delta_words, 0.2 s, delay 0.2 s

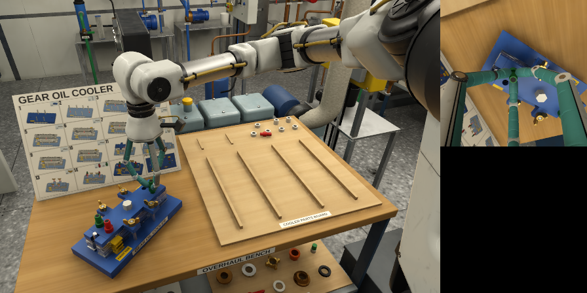R -171 526 604, -1 100 -2, -48 -2 -88, 8, tips 0 -11 199, 8 5 199, -10 6 199. Base. Camera 1483, 0 56 83, 100 -1 0

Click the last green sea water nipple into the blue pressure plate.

R down 7 close 8t500509497i486492494m514492494 B500500500
